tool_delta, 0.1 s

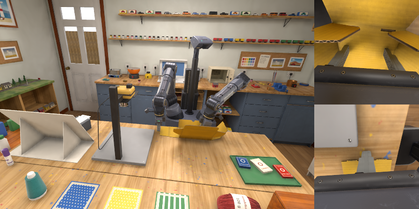R 27 615 991, 0 100 4, 4 -4 100, 0. L 331 611 959, -20 98 2, -10 0 -100, 80. Base. Camera 627, 1 39 92, 100 -3 0

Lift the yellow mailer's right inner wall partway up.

R492499501501500500500 L502500511501500500501 B500500500
